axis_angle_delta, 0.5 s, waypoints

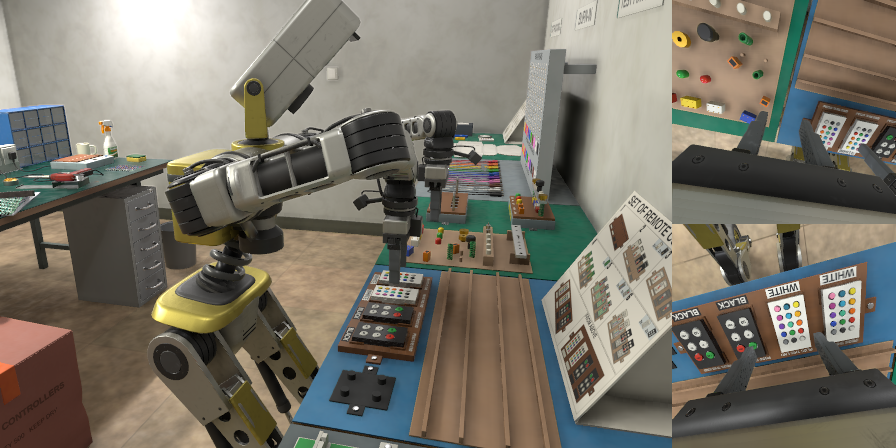R 309 68 886, 0 0 -100, -7 100 0, 80. L 347 299 945, 0 0 -100, 7 -100 0, 45. Base. Camera 518 -908 1300, -32 90 -30, 94 33 -1

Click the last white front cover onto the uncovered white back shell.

right position: 2.0 -3.4 3.8; rotation: -0.63 0.78 0.05 0.1
left position: 0.0 0.0 0.0
base: 0.0 0.0 0.0
